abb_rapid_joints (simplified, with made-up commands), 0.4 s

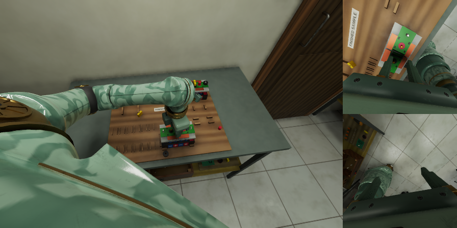R joints 8 42 12 115 152 165 114, 356 -434 145, 0 0 -100, 0 -100 0, 110. L joints 43 39 -57 124 103 -133 79, 357 171 117, 1 0 -100, -59 -80 0, 38. Torso joints 362. Base. Head 32 55. Camera 119 39 608, 49 31 -82, 54 -84 0
T_ROB_R: MoveAbsJ [7.6,41.8,12.3,115.1,151.9,164.8,114.0], v10, fine, tool0;
T_ROB_R: g_MoveTo 110.0;
T_ROB_L: MoveAbsJ [42.7,39.5,-56.5,123.6,102.6,-133.0,79.4], v10, fine, tool0;
T_ROB_L: g_MoveTo 38.2;
Set_torso [362.0];
Set_base [0.0,0.0,0.0];
Set_head [32.5,54.8];

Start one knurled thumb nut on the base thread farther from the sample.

T_ROB_L: MoveAbsJ [44.4,44.3,-62.6,133.5,103.5,-130.7,125.8], v150, fine, tool0;
T_ROB_L: g_MoveTo 36.2;
Set_base [0.1,0.1,0.0];
